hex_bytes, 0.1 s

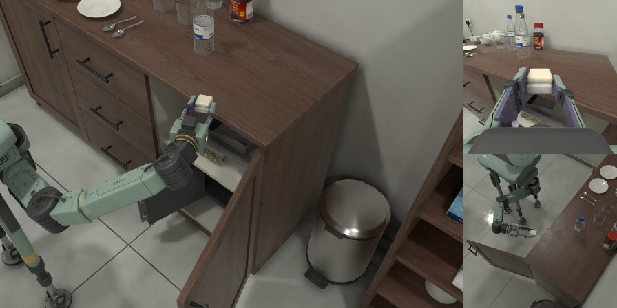R -59 882 942, 23 10 97, 97 0 -23, 41. Camera 1749, 2 75 66, 100 -2 0

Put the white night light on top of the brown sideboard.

8027D294C798837817BC7
